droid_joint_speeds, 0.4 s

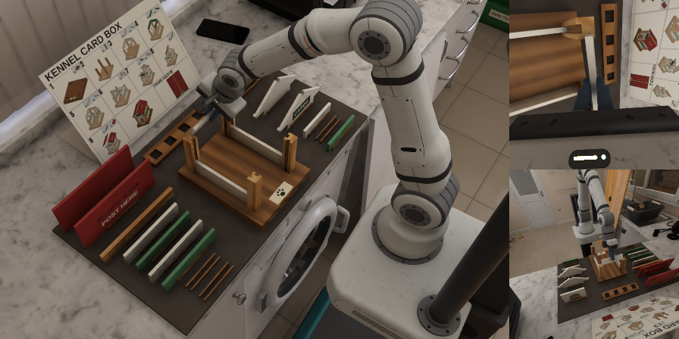R joints -2 19 116 -7 21 -78, 608 12 196, 41 -3 -91, 91 -6 41, 8. Torso joints 607. Base. Camera 25 716 1213, 32 -49 -81, -84 -54 0

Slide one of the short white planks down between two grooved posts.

[0.02, 0.12, -0.24, 0.15, 0.44, -0.17, 1.00, 0.000, 0.000, 0.000, 0.000]
